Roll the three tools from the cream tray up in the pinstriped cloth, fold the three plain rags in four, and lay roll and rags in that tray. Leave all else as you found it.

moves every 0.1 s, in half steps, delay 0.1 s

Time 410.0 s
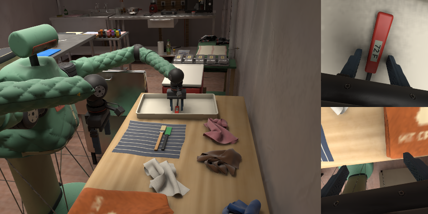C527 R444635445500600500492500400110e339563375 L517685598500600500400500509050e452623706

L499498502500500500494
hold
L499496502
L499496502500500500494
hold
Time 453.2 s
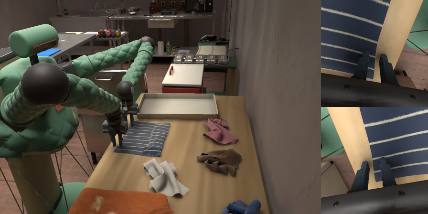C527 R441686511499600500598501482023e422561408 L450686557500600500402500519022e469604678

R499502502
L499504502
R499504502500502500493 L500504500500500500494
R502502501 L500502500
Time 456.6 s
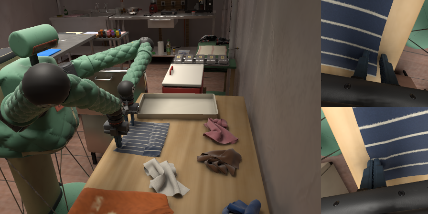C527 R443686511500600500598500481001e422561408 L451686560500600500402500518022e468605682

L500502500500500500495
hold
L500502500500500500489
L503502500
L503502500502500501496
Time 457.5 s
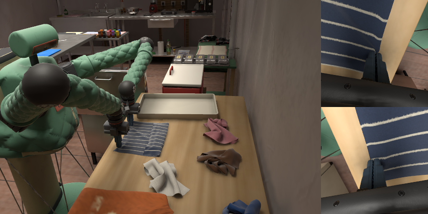C527 R443686511500600501598500481001e422561408 L452686560500600500402500518001e468606681

hold
L502502501
hold
hold
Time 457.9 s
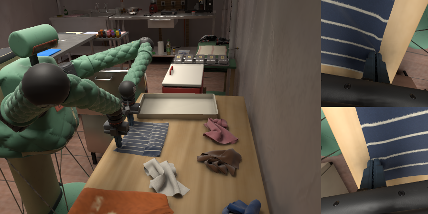C527 R443686511500600501598500481001e422561408 L452686560500600500402500518001e468606682

hold
R498496499 L500498503
R500490500 L500490503
R501476498 L500474503
R504460498 L502460501
R507450498 L506450502
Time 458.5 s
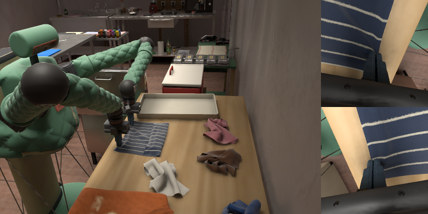C527 R443683511500600501598500482001e419559407 L453683560500600499402500518001e467603682

R511448496497500500500 L512448502
R519444495e481492489 L518444500e493472502
R524448496e483496489 L523446498
R528450495 L528448495
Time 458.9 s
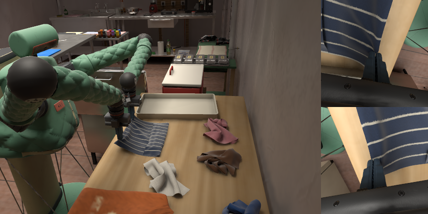C527 R447672510500600500598500482001e413556405 L456672559500600499402500518001e465597683

R529452493 L532452496
R531456494500500503500 L534458497503500503500
R534460494501500506500 L534460497503500505500
R538464492501500508500 L538462495502500507500
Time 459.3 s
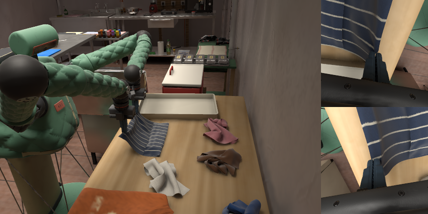C527 R454663509498600500598502482001e410554403 L463663558499600500402499518001e465594682

R542464491501500508500 L544464495501500508500e505494488
R543470492501500508500 L544470495502500507500
R546476492501500508500 L545474493502500507500
R546482492501500508500 L548480493502500510500
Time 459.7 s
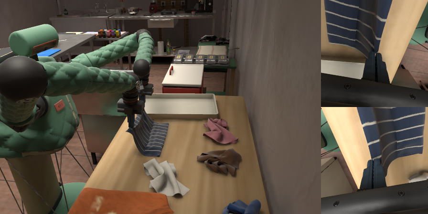C527 R463656507492600502598508482001e411555403 L472656556493600501402493518001e465592680

R548486493499500510500e534520510 L549484494504500511500
R549488491501500511500 L549488494504500511500
R550490490501500511500 L550490493503500513500
R550494490501500511500 L549492494501500511500
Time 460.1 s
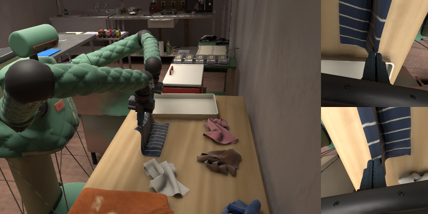C527 R473654505485599503597515482001e414558404 L482653554485599503403485518001e468593677

R546498492503500513500 L548496496502500510500e517510470
R546504492501500514500 L548504493503500513500
R546512492500500513500 L548512493504500514500
R548520493501500514500 L548520496504500514500
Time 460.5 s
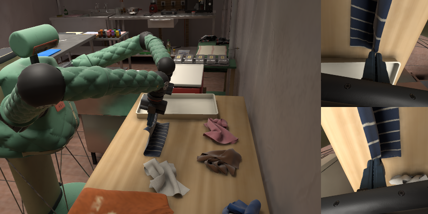C527 R485654503474597505595526483001e423562408 L494654552475597504405474518001e472597669

R543524492503500513500 L544522495503500513500
R540526492503500513500 L541524495503500513500
R538528492500500513500 L537528497503500513500
R534532494500500513500 L535532498503500513500
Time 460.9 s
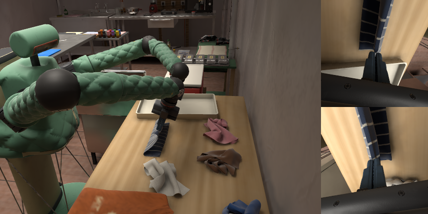C527 R495659501465593507592536483001e431568412 L504659550465593506408464517001e476602663

R532534496503500513500 L533534498503500513500e520530460
R528534495503500513500 L528534497504500511500
R521532494499500510500 L523530498504500508500
R513522497499500507500 L514522502502500507500
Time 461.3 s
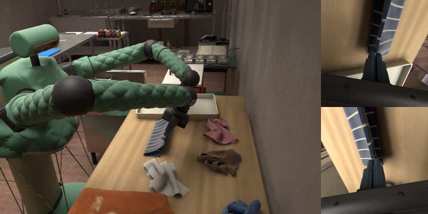C527 R501666500457590509588544484001e436573414 L510666549457590508411457516001e478606659

R506514499 L507514504502500504500
R503506500499500502500
hold
hold
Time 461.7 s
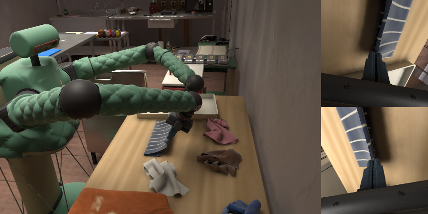C527 R504670499454588509587547484001e439576416 L512670549454588508413453516001e479608656

hold
L500500503
R498500499 L502502501502500501500
R501504498498500499500 L503504503500500503500
R507510498498500496500 L509508502502500504500
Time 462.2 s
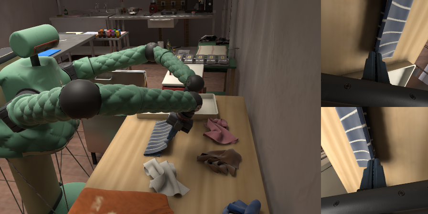C527 R504670499454588509587547484001e439576416 L513670548454588509413453516001e480609656

R511514499498500496500 L513514500501502506500
R513518497498500496500 L514518499502502507500
R513522497498500493500e519526508 L516522500502500507500
R511524499496500492500e519528505 L513524500502500507500
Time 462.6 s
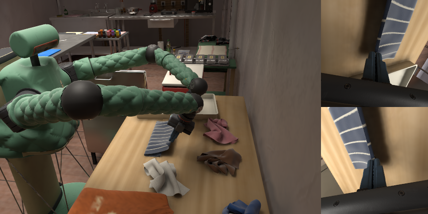C527 R506673499456589508588545483001e440577417 L515673548450586509415449516001e481611653

R508524499496500492500e518524507 L510524501502500507500
R507526498498498490500e516520508 L507526501502500507500
R504528498499498492500 L506526502502500507500
R503526500498500493500 L503526503501502506500
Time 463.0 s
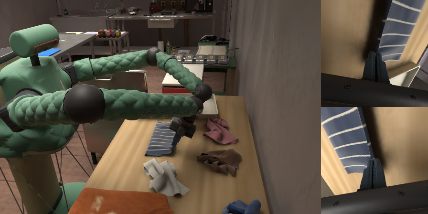C527 R509679498462592507591539483001e441580416 L518679547445583510418445515001e482615649

R503524500498500493500 L503522503502502504500
R500516500497500495500 L500514503500500503500
R497508500 L500508503
R497502500 L499502504500500500500
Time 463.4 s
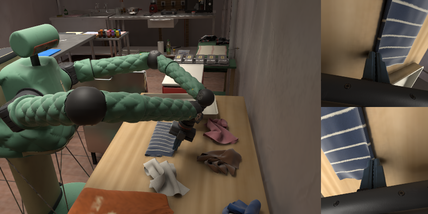C527 R510684498466594506592535483001e442581416 L519684547442581511420441515001e483620647

hold
hold
hold
R499498502498500499510 L497498503500500500510
R499498502498500499509 L497498503500500500508
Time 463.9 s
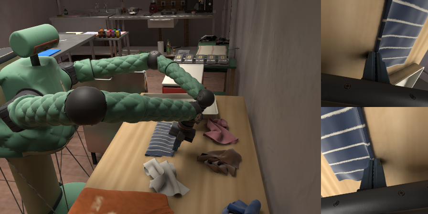C527 R510684498466594506592534483001e442581416 L519684547442581511421441515001e483620647

hold
R497496500500500500500
L499498502
hold
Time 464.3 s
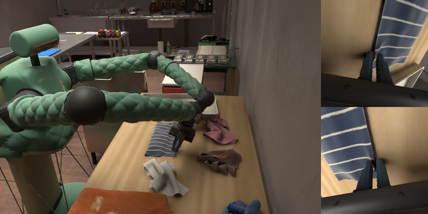C527 R510684498466594506592534483009e442581416 L519684547442581511421441515009e483620647

R499498502
hold
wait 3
R502486501500500497500 L504488501
R507474501498500496504 L510478501501500498505
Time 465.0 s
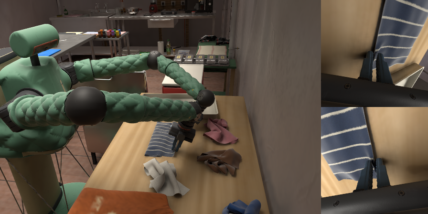C527 R510684498466594506592534483009e442581416 L519684547442581511421441515009e483620647

R507458498498500493500 L511464499501500496500
R501444493499500489506 L508454496498500490518
R484432479498500483500 L494450492496500483500e497470500
R467426465497500482505 L478454489495500478513
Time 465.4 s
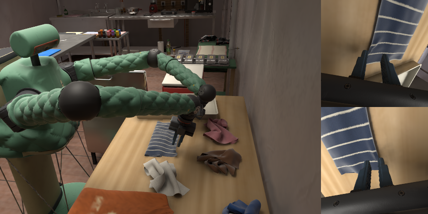C527 R510673496475597505595526482015e435574413 L521676546448585510417447515027e483614648

R456430453495500481500 L466462487496500473500
R453438448497500482500 L465474486495500472514
R452446445497502487500 L464486483495500475500
R455452444496504492500 L466496482497500479514
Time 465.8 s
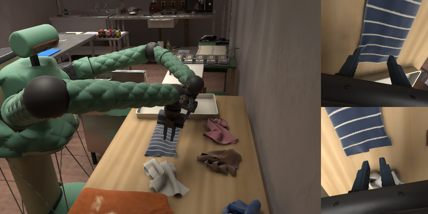C527 R500660484487599503597513481020e418567401 L514670543465594507408465517054e480606653

R454454443498504493500 L461498478495500481500
R451456443498504493503e438506453 L458496475495500481514
R447458438498504493500e434514451 L455496470495500481500
R447462435497504495504e433518452 L453498469495500481514
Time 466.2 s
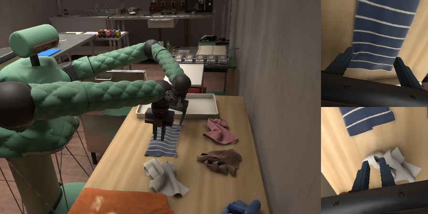C527 R490651471493600502597507478022e400567389 L505670537480598504404479518082e479603655

R450466432497504495500e433526452 L453498466495500481500
R450470432498504493500e429528454 L451498465495500481511
R452476436498502493500e434532458 L451498465497500482500
R458482444498502496500 L457498470497500485503
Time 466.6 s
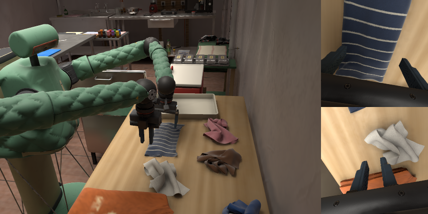C527 R479645456499600501597502475024e382573377 L495671529494600502402494518107e479599652

R471488460497502497500 L470496477496500489500
R481494479498502499500 L482496487498500493500
R491496492 L491498495
hold
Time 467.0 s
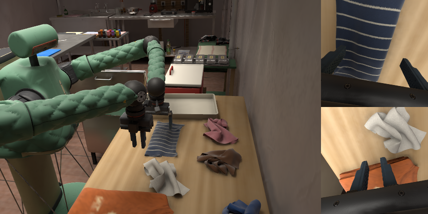C527 R475644450500600500597500474024e375577373 L491670525500600501402500518110e479597649

hold
R497496503 L497496503
hold
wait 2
L499498504
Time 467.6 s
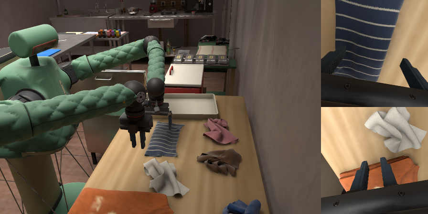C527 R475644450500600500597500474024e375577373 L491670525500600501402500518110e479597649

hold
hold
hold
L497502500e503502490
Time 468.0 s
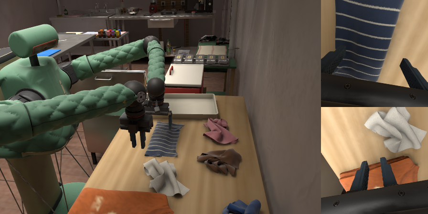C527 R475644450500600500597500474024e375577373 L491671525500600501402500518110e479597650

L497508503
L499518504
L498530506
L498538506
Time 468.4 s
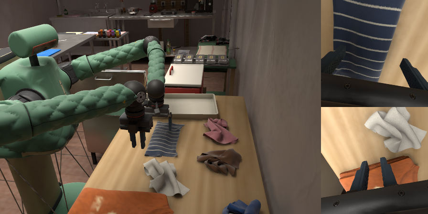C527 R475644450500600500597500474024e375577373 L491675526500600501402500518110e480599650

L501542506
L499538504
L499532504
L499522504
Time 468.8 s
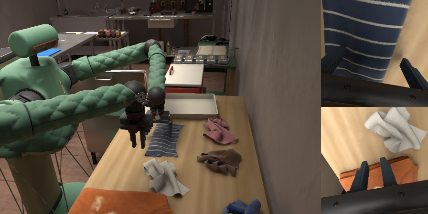C527 R475644450500600500597500474024e375577373 L491684526500600501402500518110e481604650

L499512504
L497504503
hold
hold
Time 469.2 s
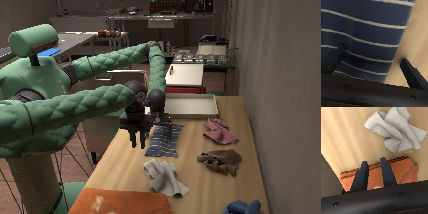C527 R475644450500600500597500474024e375577373 L491686527500600501402500518110e481605650

hold
L499496502497500500495
hold
L499498502500500500500
L499498502500500500495
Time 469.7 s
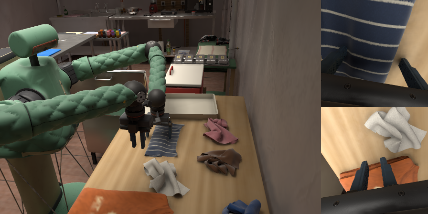C527 R475644450500600500597500474024e375577373 L491686527500600500402500518105e481605650

L499498502500500500500
hold
L496496502500500500495
hold
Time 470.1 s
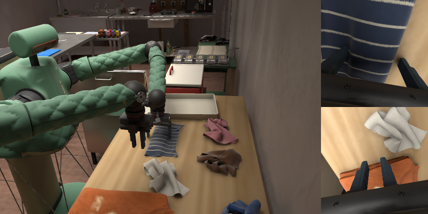C527 R475644450500600500597500474024e375577373 L491686527500600500402500518095e481605650

L499498502500500500495
hold
L499498502500500500496
hold
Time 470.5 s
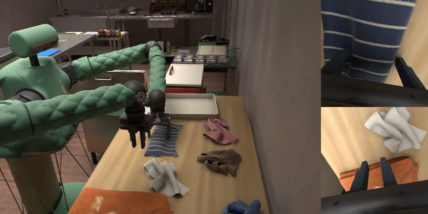C527 R475644450500600500597500474024e375577373 L491686527500600500402500518086e481605650

L499496502500500500495
hold
L499496502498500499495
hold
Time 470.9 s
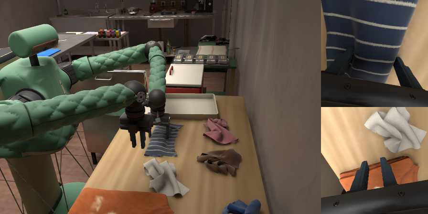C527 R475644450500600500597500474024e375577373 L491686526500600500402500518076e481605650

L497498503
L497498503500500500495
hold
L499496502500500500495
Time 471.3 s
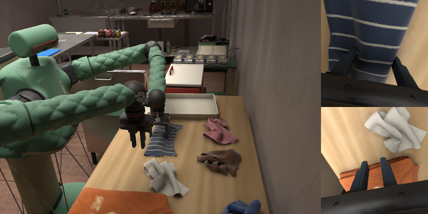C527 R475644450500600500597500474024e375577373 L491686527500600500402500518071e481605650

hold
L497498500500500500495
hold
L499498502500500500495
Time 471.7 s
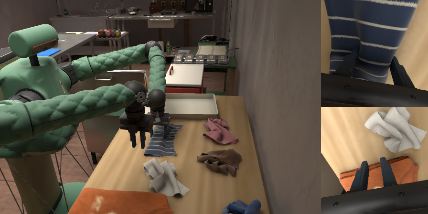C527 R475644450500600500597500474024e375577373 L491686526500600500402500518061e481605650

hold
L497498503500500500495
hold
L499498502500500500495
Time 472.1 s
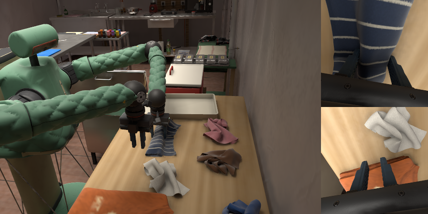C527 R475644450500600500597500474024e375577373 L491686527500600500402500518054e481605650

hold
L499498502500500500495
hold
L497496503498500499495
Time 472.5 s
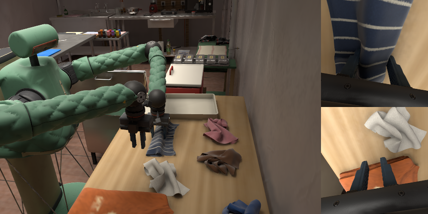C527 R475644450500600500597500474024e375577373 L491686526499600500402499518050e481605650

hold
L499496502500500500500
hold
hold
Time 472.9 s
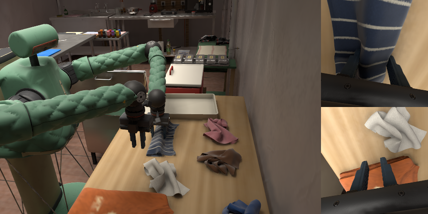C527 R475644450500600500597500474024e375577373 L491686527500600500402500518050e481605650

hold
hold
hold
hold
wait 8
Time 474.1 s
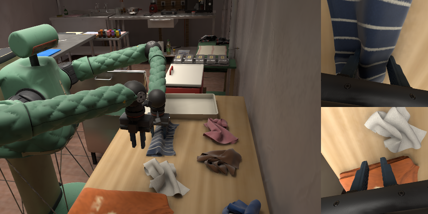C527 R475644450500600500597500474024e375577373 L491686527500600500402500518050e481605650

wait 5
L497494500
L497490500
L497484503
L497480503e499490494
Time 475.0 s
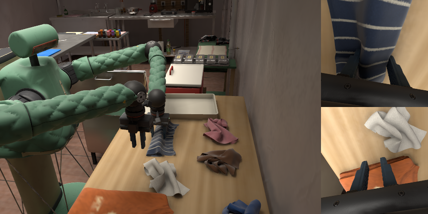C527 R475644450500600500597500474024e375577373 L491685526500600500402500518050e481605650

L499476502e499490494
L499472502
L499470502
L499468502
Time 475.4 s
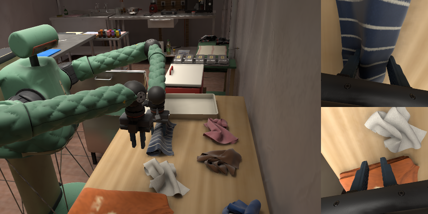C527 R475644450500600500597500474024e375578373 L491680526500600500402500518050e480601651

L499470502
L497472503
L497474503
L499476502
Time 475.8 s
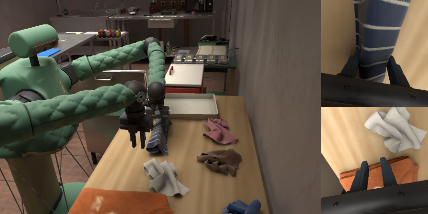C527 R475644450500600500597500474024e375578373 L491675527500600500402500518050e479599651

L499482502
L499488502
hold
hold
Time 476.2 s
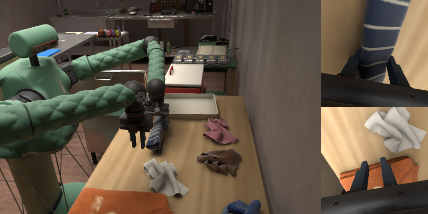C527 R475644450500600500597500474024e375578373 L491672526500600500402500518050e479598651

hold
hold
hold
hold
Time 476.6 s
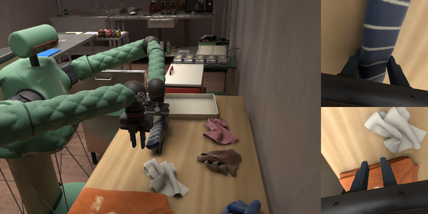C527 R475644450500600500597500474024e375578373 L491672526500600500402500518050e479598651

hold
hold
hold
hold
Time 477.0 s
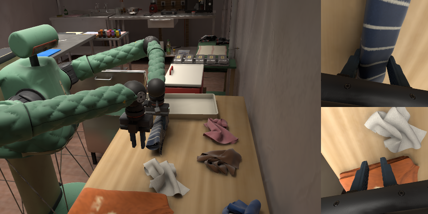C527 R475644450500600500597500474024e375578373 L491672526500600500402500518050e479598651

L499496502500500500505
hold
hold
hold
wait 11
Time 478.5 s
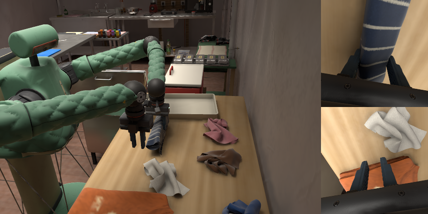C527 R475644450500600500597500474024e375578373 L491672526500600500402500518049e479598651

hold
hold
hold
hold
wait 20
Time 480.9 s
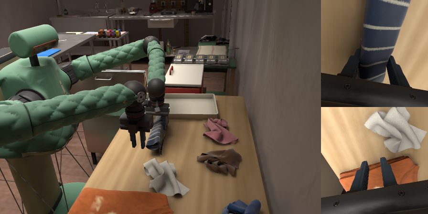C527 R475644450500600500597500474024e375578373 L491672526500600500402500518049e479598651

hold
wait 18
L499494502500498500500
L497490500500494500500
L498484499498486499500
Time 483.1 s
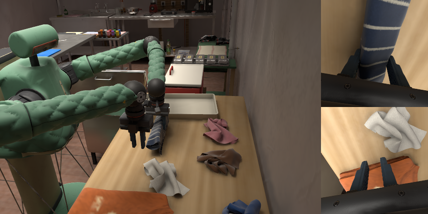C527 R475644450500600500597500474024e375578373 L491672526499600500401499517049e479597651

L498480499498480499500
L498478496500476500500
L498478496500472500500
L501484496500472500500e502488486
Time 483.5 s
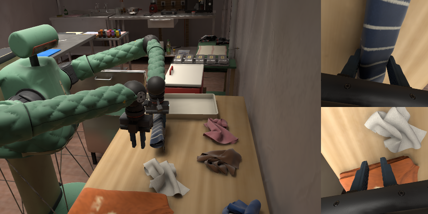C527 R475644450500600500597500474024e375578373 L491668525500600500400500501049e478595650

L501488496500472500500
L500492497500472500500
L500496497500470500500
L501496498498470499500
